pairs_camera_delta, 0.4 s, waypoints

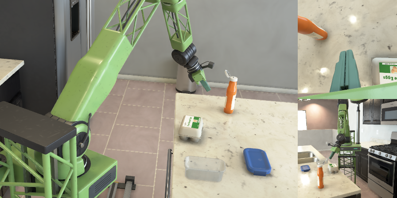R 294 -39 1871, 55 73 41, -1 50 -87, 0. Base. Camera 911, 6 -91 -42

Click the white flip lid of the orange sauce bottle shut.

position x=+62 y=-124 z=+92 rotation rx=-6.3 ry=-8.1 rz=+1.1 | base forward=+0 left=+0 turn_left=+0.0
